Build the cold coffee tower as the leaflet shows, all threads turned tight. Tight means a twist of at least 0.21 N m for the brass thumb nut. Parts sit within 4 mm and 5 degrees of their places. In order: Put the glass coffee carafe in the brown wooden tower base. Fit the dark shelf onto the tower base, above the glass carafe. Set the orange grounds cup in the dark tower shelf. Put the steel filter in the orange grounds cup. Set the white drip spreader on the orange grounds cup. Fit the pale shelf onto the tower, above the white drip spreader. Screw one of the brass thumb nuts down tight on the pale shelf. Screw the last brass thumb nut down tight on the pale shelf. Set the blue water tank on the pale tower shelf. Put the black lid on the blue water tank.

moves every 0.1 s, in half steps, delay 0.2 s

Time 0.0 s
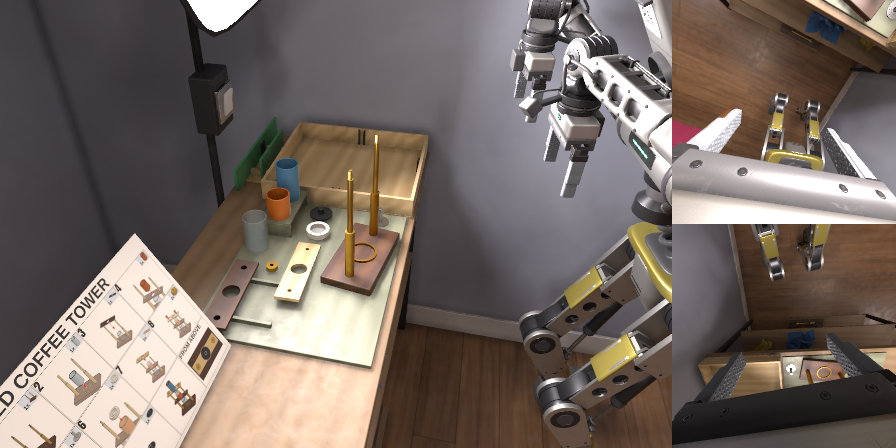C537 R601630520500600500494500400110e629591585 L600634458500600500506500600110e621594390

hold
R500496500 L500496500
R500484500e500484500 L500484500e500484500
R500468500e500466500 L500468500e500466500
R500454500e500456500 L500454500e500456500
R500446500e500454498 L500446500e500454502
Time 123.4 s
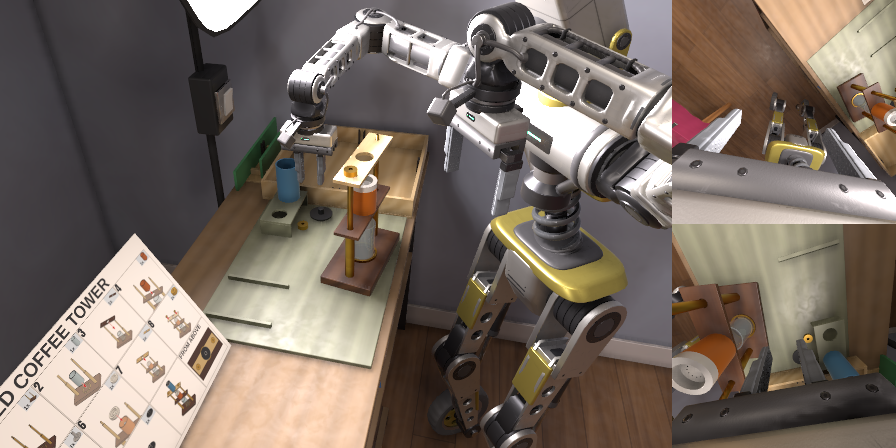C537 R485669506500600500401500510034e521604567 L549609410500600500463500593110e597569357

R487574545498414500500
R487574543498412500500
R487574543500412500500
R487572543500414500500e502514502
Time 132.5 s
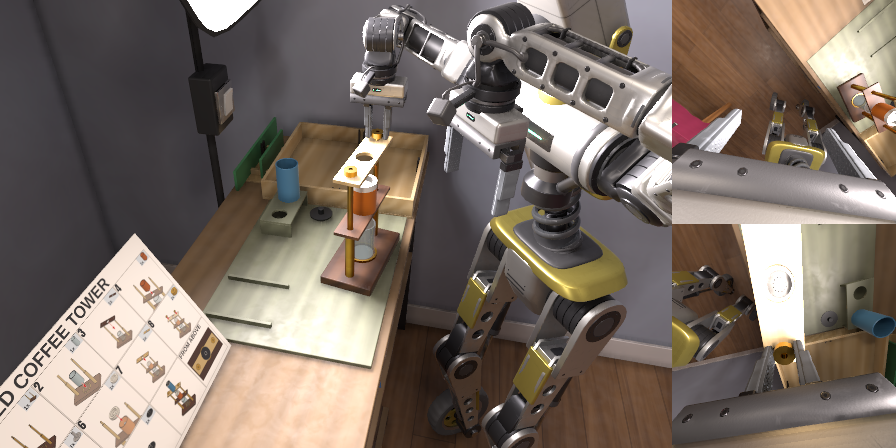C537 R522643514500600500411500546026e539606581 L549609410500600500463500593110e597568357

R498502500500620500500
R498502500500620502500e504498499
R500502500502620502500
R500502500502622502500
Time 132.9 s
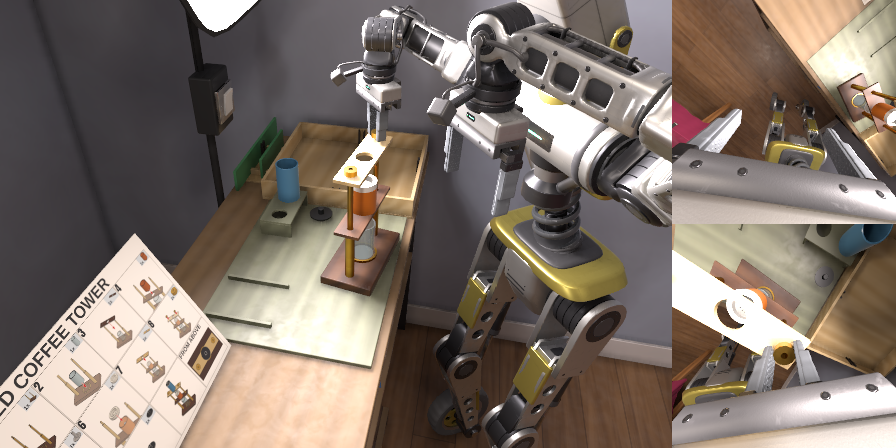C537 R522643514500600500468500595026e539606582 L549609410500600500463500593110e597568357

R500502500500620500500
R500502500500620500500
R502502500502620500500
R502502500500620500500
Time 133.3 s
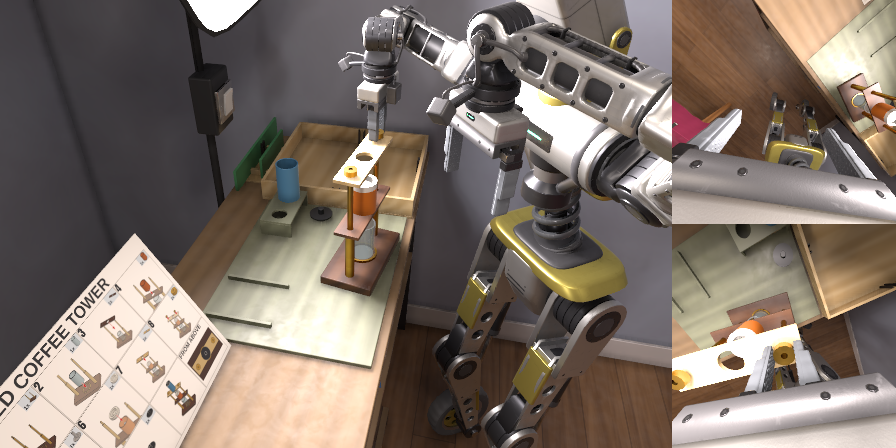C537 R522643514500600500553500585026e539606582 L549609410500600500463500593110e597568357

R502502500500612500500e504494501 Le500500502
R502502500502572500500
R500502498500528500500
hold
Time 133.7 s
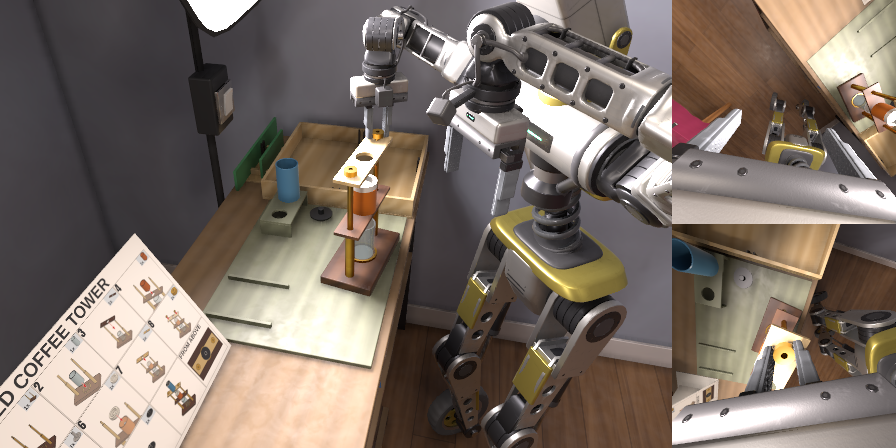C537 R522643514500600500600500508026e540606582 L549609410500600500463500593110e597568357

hold
R500502498500484500510
R500502498500464500500
R498502498500428500500
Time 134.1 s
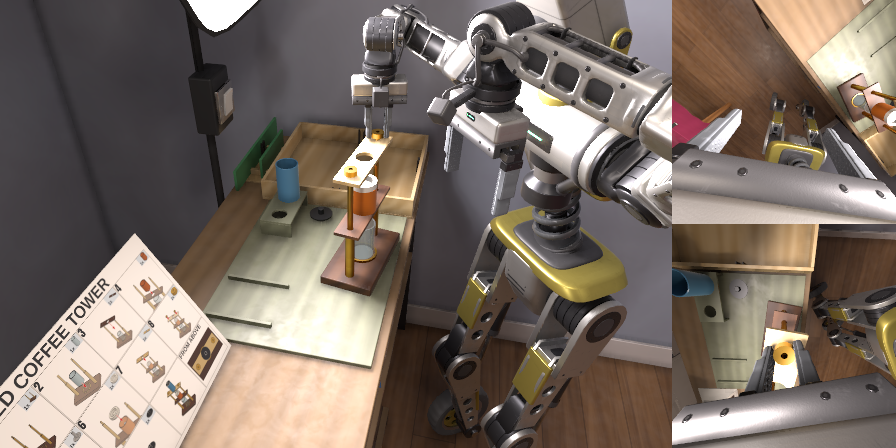C537 R522643514500600500600500504026e540605582 L549609410500600500463500593110e597568358

R498500500500398500500
R500500500500382498500
R500500498500378498500
R500500498498378500500
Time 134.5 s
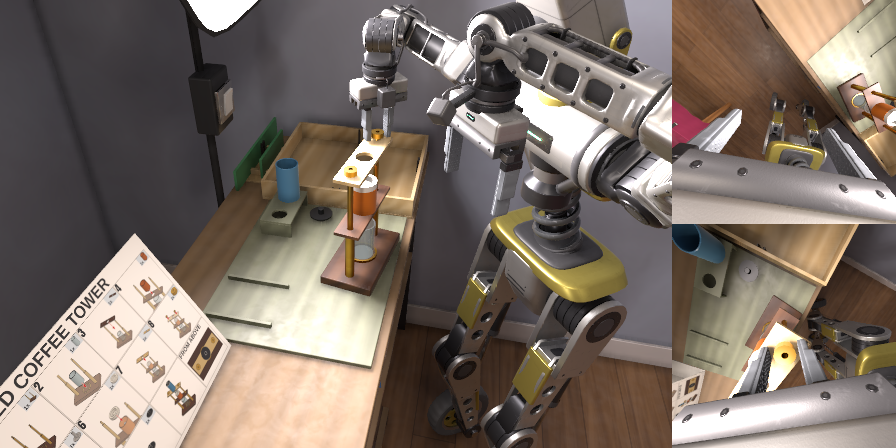C537 R522644514500600500581500558036e539606582 L549609410500600500463500593110e597568357

R500500498498380500500
R500500500500380500500
R500500500500378500500
R500500498500378498500
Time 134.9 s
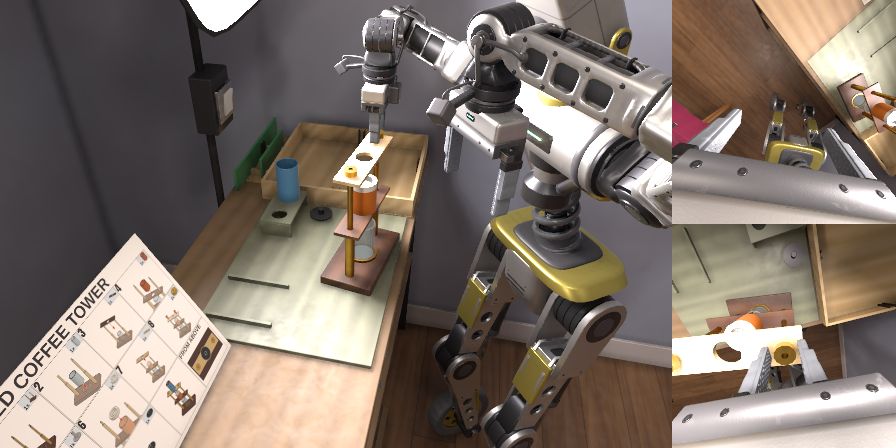C537 R522644514500600500516500599036e539606582 L549609410500600500463500593110e597568357

R500500498500380498500e502494500
R500500500500380500500
R502500500498380500500
R502500500500378498500
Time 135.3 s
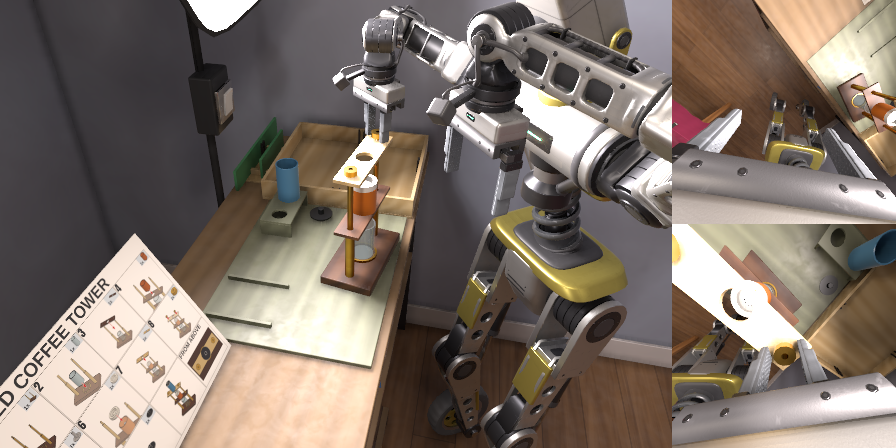C537 R522644514500600500426500567036e539605581 L549609409500600500463500593110e597569358

R500500500500378498500
R500500500500378500500
R502500502498380500500
R502500502500380498500
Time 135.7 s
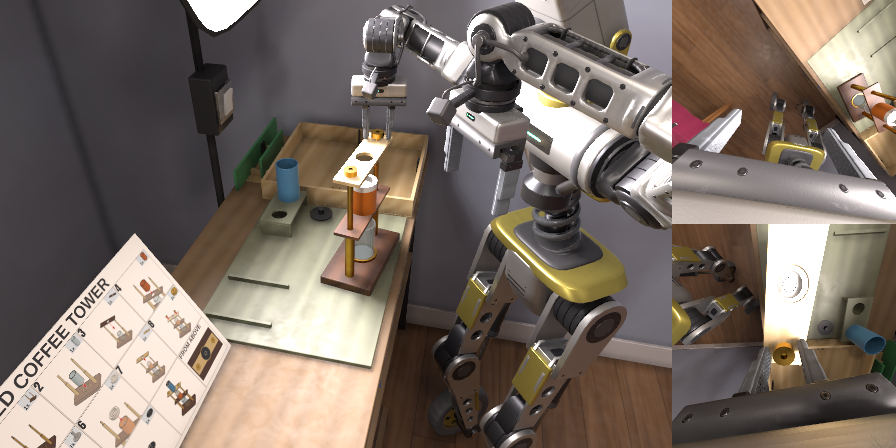C537 R522644513500600501400500494036e539606581 L549609410500600500463500593110e597569358

R500500500500378498500
R498500500500378498500e502496502
R500500500500380500500
R500500500498380500500
